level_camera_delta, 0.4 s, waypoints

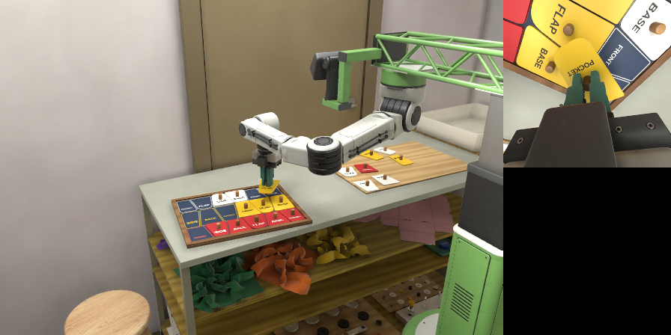R 39 685 1457, 0 100 0, -87 0 49, 12. Base. Camera 762, -1 39 92, 100 3 0

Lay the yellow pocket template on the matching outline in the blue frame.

R389509422500456500488 B500500500
